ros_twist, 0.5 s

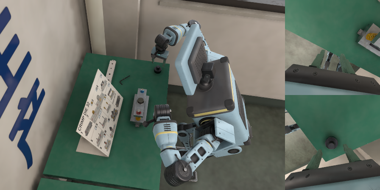R 388 -347 931, 0 0 -100, 96 -28 0, 68. L 358 218 977, 0 1 -100, 27 -96 -1, 49. Base. Camera 446 909 2260, 1 -59 -81, -99 -11 6

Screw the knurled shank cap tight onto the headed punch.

right_twist: {linear: {x: -0.001, y: 0.001, z: -0.006}, angular: {x: 0.00, y: 0.00, z: 0.00}}
right_gripper: {position: 0.068}
left_twist: {linear: {x: -0.002, y: 0.006, z: 0.000}, angular: {x: -0.01, y: 0.00, z: 0.04}}
left_gripper: {position: 0.049}
cmd_vel: {linear: {x: 0.000, y: 0.000}, angular: {z: 0.000}}
